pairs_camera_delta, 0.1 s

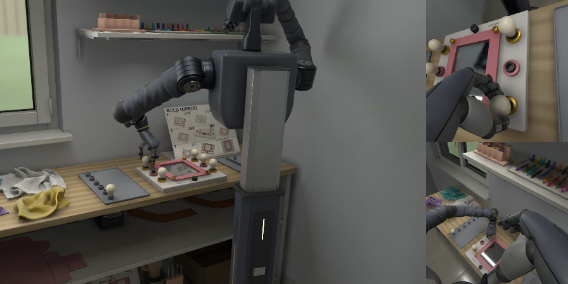R 99 -468 1757, -30 94 -16, -85 -19 49, 96, tips 15 -12 123, 21 106 124, 4 106 125, -13 107 122, -28 104 102. L -319 81 2019, -26 89 36, -89 -37 26, 31, tips 15 -23 124, 24 -70 125, 6 -70 125, -10 -42 56, -22 -41 51. Base. Camera 1503, 5 -96 -28

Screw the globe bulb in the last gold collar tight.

R: position x=+1 y=+0 z=-1 thumb thumb_x=+0 thumb_y=+0 thumb_z=+0 | L: position x=+0 y=+0 z=-1 rotation rx=-1.3 ry=+26.9 rz=+8.0 grip=-16 thumb thumb_x=+1 thumb_y=-23 thumb_z=-6 index index_x=-1 index_y=+10 index_z=-2 middle middle_x=+0 middle_y=+10 middle_z=-3 ring ring_x=+0 ring_y=-1 ring_z=+0 little little_x=+0 little_y=+0 little_z=+0 | base forward=+0 left=+0 turn_left=+0.0
